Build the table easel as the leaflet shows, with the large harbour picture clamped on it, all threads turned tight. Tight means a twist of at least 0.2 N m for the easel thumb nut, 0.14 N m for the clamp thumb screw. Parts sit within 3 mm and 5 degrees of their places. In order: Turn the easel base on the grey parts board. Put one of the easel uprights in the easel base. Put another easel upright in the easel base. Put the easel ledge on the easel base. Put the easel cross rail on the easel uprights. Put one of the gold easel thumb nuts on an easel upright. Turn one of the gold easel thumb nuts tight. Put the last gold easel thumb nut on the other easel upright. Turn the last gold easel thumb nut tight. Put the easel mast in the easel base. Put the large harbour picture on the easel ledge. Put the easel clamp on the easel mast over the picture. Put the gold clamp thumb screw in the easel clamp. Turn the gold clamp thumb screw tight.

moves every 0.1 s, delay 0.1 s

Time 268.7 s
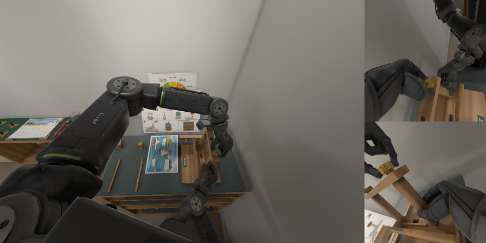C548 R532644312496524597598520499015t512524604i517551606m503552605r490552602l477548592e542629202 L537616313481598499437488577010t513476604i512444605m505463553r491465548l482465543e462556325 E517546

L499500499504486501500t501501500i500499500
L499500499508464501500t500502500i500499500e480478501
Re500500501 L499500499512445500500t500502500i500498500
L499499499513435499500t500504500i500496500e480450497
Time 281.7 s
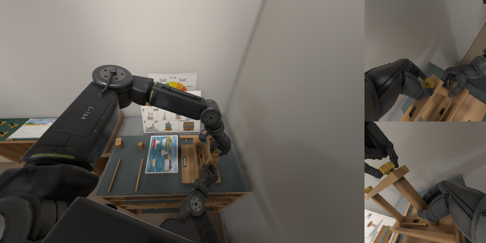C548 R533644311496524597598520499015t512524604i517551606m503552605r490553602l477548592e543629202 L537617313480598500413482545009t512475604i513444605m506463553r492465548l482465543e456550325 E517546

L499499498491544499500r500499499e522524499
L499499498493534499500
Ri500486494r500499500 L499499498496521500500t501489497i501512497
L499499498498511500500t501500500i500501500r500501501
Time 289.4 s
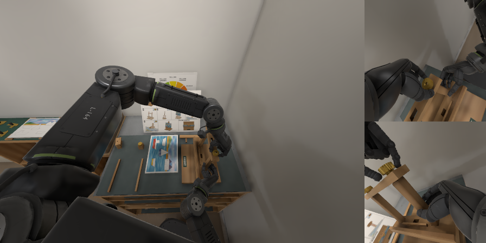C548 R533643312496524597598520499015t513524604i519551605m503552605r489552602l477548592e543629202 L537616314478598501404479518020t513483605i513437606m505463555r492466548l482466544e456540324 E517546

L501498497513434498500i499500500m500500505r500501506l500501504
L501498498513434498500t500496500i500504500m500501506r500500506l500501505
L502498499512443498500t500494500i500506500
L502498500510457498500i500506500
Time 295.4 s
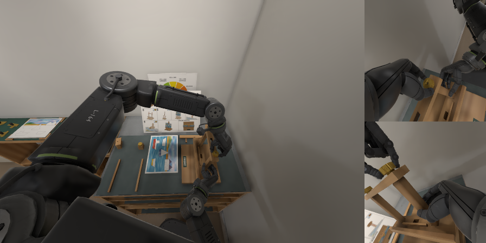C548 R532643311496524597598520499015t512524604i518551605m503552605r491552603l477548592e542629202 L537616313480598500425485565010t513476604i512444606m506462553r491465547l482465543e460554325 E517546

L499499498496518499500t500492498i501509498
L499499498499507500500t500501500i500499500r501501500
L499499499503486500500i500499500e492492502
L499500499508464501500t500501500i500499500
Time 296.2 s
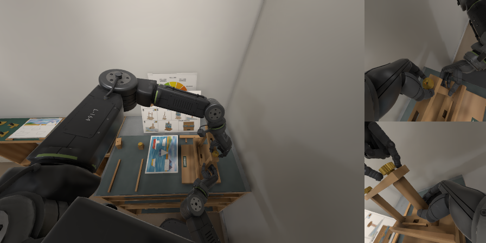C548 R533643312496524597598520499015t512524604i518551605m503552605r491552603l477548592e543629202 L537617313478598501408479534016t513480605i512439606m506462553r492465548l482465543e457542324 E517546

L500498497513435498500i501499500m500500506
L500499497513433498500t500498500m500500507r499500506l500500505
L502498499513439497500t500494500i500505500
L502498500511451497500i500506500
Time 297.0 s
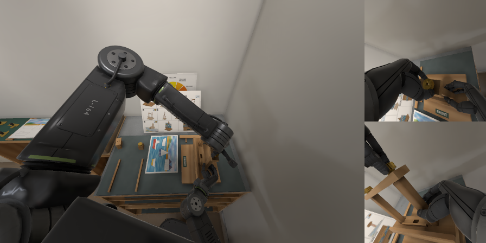C548 R533644312496524597598520499015t512524604i518551605m504552605r490553602l477548592e542629203 L537617313481598499427485433013t512479605i513443606m506463563r491467556l482467550e466535322 E517546

Lt502487496i502512496m500500497r500499498l500500499
Lt503479493i503518493r500500497l501500498
Lt503478493i503519493m500500497
Li503521492m500500497r500500498l501500498
Lt503479493r500500498l500500498
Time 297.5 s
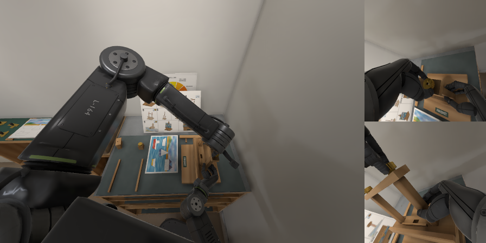C548 R533644311496524597598520499015t512525604i518552606m504552606r490553602l477548592e542629202 L537617313481598500428486432010t512477604i514445605m506463559r491467553l483467548e466535322 E517546

L500499498498509500500t503478492i502522491m500500497r500500498
L500499498496523500500r500500498l500500498
L500499499493536500500m500500497r500500498
R500499499 L499499499491544500500r500500498l500499498
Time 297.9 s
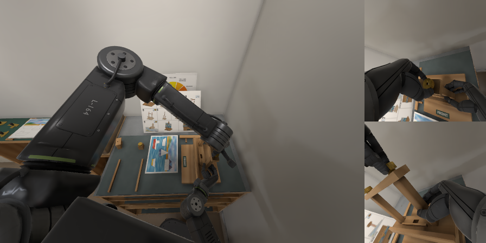C548 R533644311496524597598520499015t512525604i518552606m504552606r490553602l477548592e542629202 L537617313480598500417483446010t513476604i512445605m506463555r492467550l482467545e463536323 E517546

L499499499490548500500e480500502
L500499499490549499500m500499498r500499498l500499498
L501499499490549498500
L501499499490549498500
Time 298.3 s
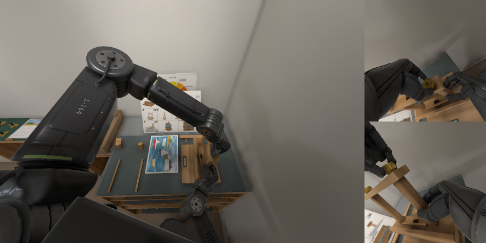C548 R533644311496524597598520499015t512524604i518551605m504552606r490553602l477548592e543629202 L537617313479598500402479496010t513476604i512444605m506462553r492466548l482466543e457537323 E517546

L500499499490549498500
L500499499490549499500
L500499499490550499500t500479493r500499499l500499500
L500499498490550499500e520534502
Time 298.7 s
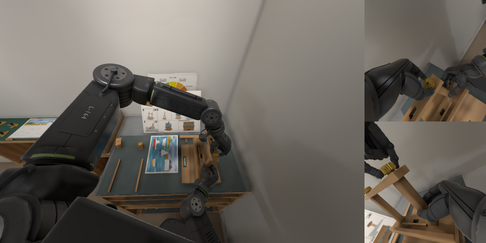C548 R533644311496524597598520499015t512524604i518551605m504552606r490553602l477548592e543629202 L538617313480598500413482546010t514476604i512444605m506462553r492466548l482465543e457549325 E517546

R501500499 L500499498491543499500
L500499498493532499500
L500499498496520500500
hold
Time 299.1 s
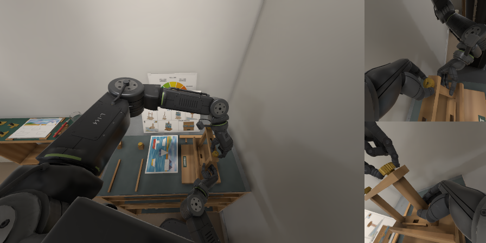C548 R533644311496524597598520499015t512524604i518551605m504552606r490552602l477548592e542629202 L538617313481598499438488577010t514476604i512444605m506462553r492465547l481465543e462556325 E517546

L499499498
L499499499500502500500
Lt499481493i504521492r500499500
Lt499479492i504523491
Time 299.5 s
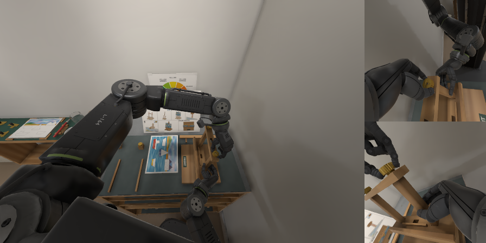C548 R533644311496524597598520499015t513524604i518551605m504552606r490552602l477548592e543629202 L538617313480598499441489580010t514476604i513444605m506462553r492465547l481465543e463556325 E517546

Lt499480493i504522492
Lt500490497i502511497
Lt501500500i501500500r500501500
L500500499501499500500t501501500i499499500
hold
L501494498502500499500t500501500
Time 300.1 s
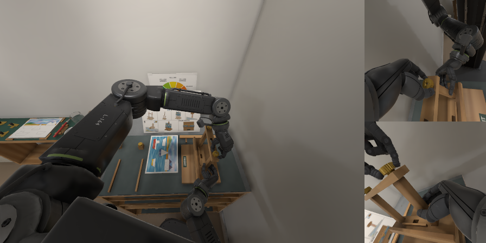C548 R533644311496524597598520499015t513524604i518551605m504552606r490552602l477548592e543629202 L538617313480598500441488580013t514477604i513441606m506462553r492465547l481465543e463556325 E517546

L502486498503500497500t500502500i500499500
L501483497507500493500t500509500i500493499m500501503r500500502l500501502
Rm500494497 L499487496511499489500t499511500i500488499m500500505r500501503e481485502
Re500500501 L497494495515498485500i500491499m500500505l501502504e474484502
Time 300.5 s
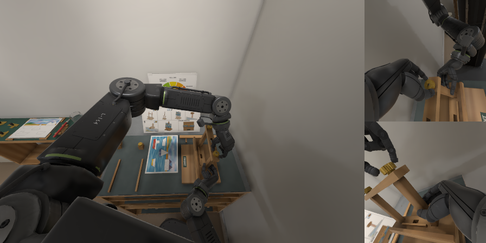C548 R533644311496524597598520499015t513524604i518551605m504552606r490552602l477548592e543629202 L538613313484599504440487579019t514482604i513437605m506463554r492465548l481465544e460553325 E517546

L496497494518498483500i500497500m499500505r500501505l500500503
L495499494519498482500m499501504l500500503
L496499494519498481500m500501504l500500502
L496499494519498481500r500500502l501501503
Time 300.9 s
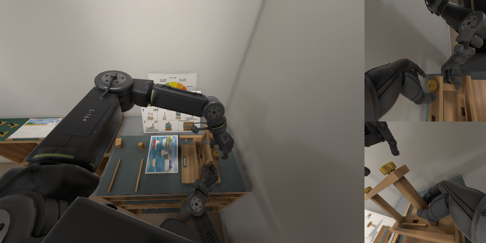C548 R533644311496524597598520499015t513524604i518551605m504552605r490552602l477548592e543629202 L538613312501597523436484575028t513489604i513432605m505463560r492467553l481466548e452548325 E517546

L496500494519498481500r500500502
L496500493519498481500l500500501
L496500493519499481500
L496500493519499481500
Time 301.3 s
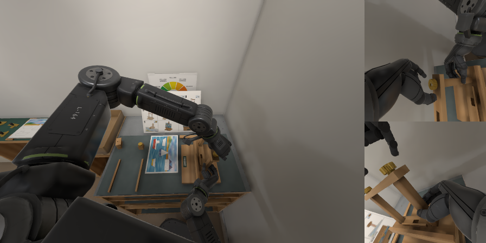C548 R533644311496524597598520499015t513524604i518551605m504552605r490552602l477548592e543629202 L537613312522587544430482569028t513489604i513432605m506464562r492467555l482467550e444547325 E517546

L497500493520499481500
L497500494519498481500
L498500495519498482500
L498503497516498485500
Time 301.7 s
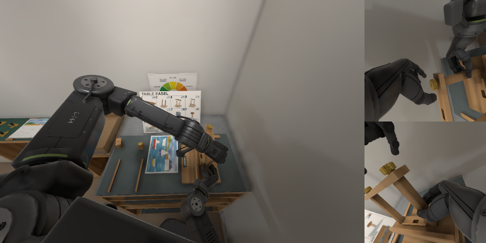C548 R533644312496524597598520499015t513524604i518551605m504552605r490552602l477548592e543629202 L537613311535573559426483565028t513489604i513432605m506464562r492467556l482467550e437558324 E517546

L499506499512498489500
L500511501507499493500
L501514503
L501513503502500498500
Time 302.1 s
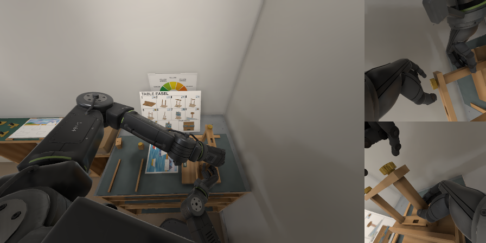C548 R533644312496524597598520499015t513524604i518551605m504552605r490552602l477548592e543629202 L536614311542561567423485562028t513489604i513432605m506464562r492467556l482467550e434567322 E517546

L501509502
hold
hold
L500500499
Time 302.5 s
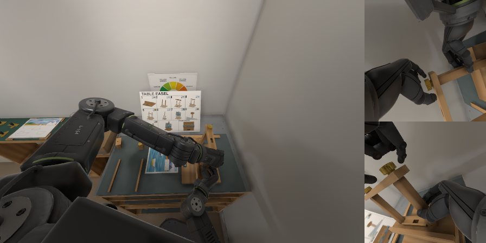C548 R533644312496524597598520499015t513524604i518551605m504552605r490552602l477548592e543629202 L537617312543560568423485562028t513489604i513432605m506464562r492467556l482467550e433570322 E517546

hold
Lt500499500i500501500
Lt500496500i500504500
L501499499t500487499i501513499m500500498r500499498l501500499
L502499498t500495500i500505500m499500500r500499500l501501500
Lt500496500i500504500m500500501
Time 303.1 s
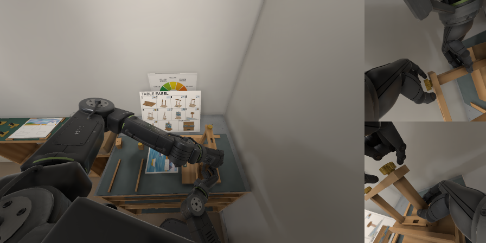C548 R533644312496524597598520499015t513524604i518551605m504552605r490552602l477548592e543629202 L537617312543560568423485562017t513482604i513440605m506464561r492466555l482467549e433570322 E517546

Lt499498500i499498500m500500501r500500501
Lt500497500
L500499499t500497500i500499500
Lt500496500i500499500
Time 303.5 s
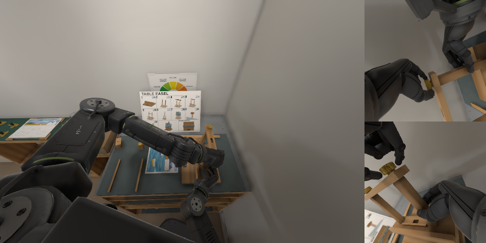C548 R533644312496524597598520499015t513524604i518551605m504552605r490552602l477548592e543629202 L537617312543560568423485562014t513477604i513438605m505464562r492466555l483468550e434570322 E517546

hold
Lt500499500
Lt501488496i501513497m500500499r500500499l500499499
Lt503473489i504528491m500500497r500500497l500500498
Lt505462479i506537481
Lm500500497l500500498
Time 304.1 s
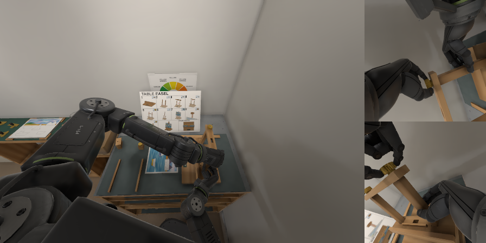C548 R533644311496524597598520499015t513524604i518551606m504552605r490552602l477548592e543629202 L537617312543560568423485562008t513475604i514443604m505464560r492466554l482467549e434569322 E517546

Lt505462479i505535481m500500497r500500498l501500498
Rt501522492 Lr500500498
Lm500500497r500500498l500500498
Lr499500498l500500498
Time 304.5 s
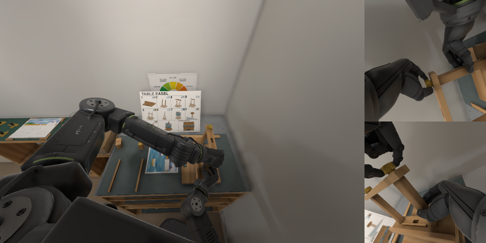C548 R533644312496524597598520499015t512525604i518552606m504552605r490553602l477548592e543629203 L537617312543560568423485562007t513474604i513444604m505464556r492466551l483467546e434570322 E517546

hold
Lm500500498r500500498l500499498
hold
L500500500499504500500
L500500500498511500500m500499499r500499499l500499499
L499500501497517500500
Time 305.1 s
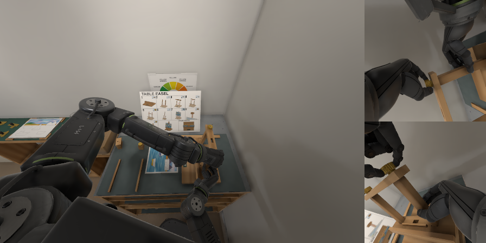C548 R533644312496524597598520499015t512525604i518552606m504552605r490553602l477548592e543629203 L537617312545560566425485564007t513474604i513444604m505463554r492466548l482466543e433568322 E517546

L499500501496520500500
L499500501495522500500
L500499501495522500500t506463478r499499499l500499500
L500499502495523500500
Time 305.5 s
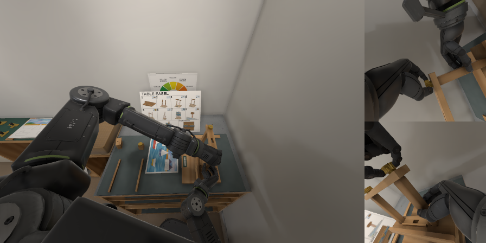C548 R533644312496524597598520499015t513525604i518552606m504553605r490553602l477548592e543629203 L537617312558563552441488580007t513474604i513445604m505463553r492465548l482465543e433556323 E517546

L500499502495522500500
L500499502496518500500
hold
hold
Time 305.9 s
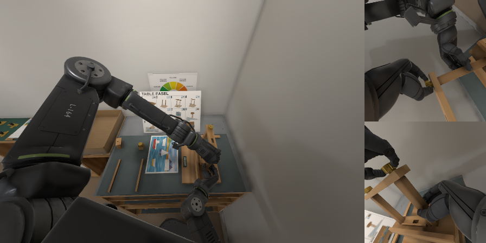C548 R533644312496524597598520499015t513526604i518553606m504553606r490553602l477548592e543629203 L536617312567564537458492590005t514472603i514447604m505463553r491464547l482465543e442539323 E517546

hold
hold
Rt501519493i499484494
Lt503466481i505531483
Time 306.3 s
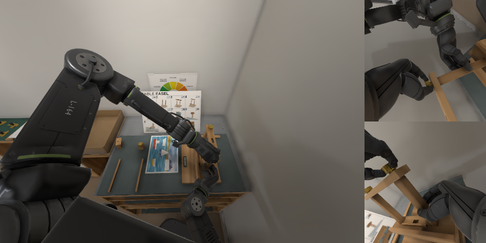C548 R533644312496524597598520499015t513526604i517553606m504553606r490553602l477548592e543629203 L537617312568564535460492591004t515472603i514446604m505463553r491464547l482465543e443537323 E517546

Lt501483493i502516494
Lt500501500i499500500
L503501500i500499500
Lt500501500i500498500
Lt500500499i500498500
Lt500502499i500497500
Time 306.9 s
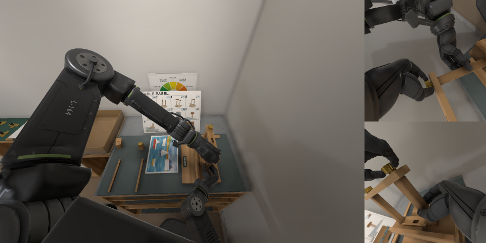C548 R533644312496524597598520499015t512526604i517553606m504553606r490553602l477548592e543629203 L537617312568564535460492591010t515475603i513443604m505463553r491464547l482465543e443537323 E517546

Lt499510501i500492501m500501504r500502502l500500502
Lt498512501i500490501m500501506r500502505l501502504
Li500493501m500501506r500501505l501503504
Lt499503501i500499501m500500505r500500503l500502504
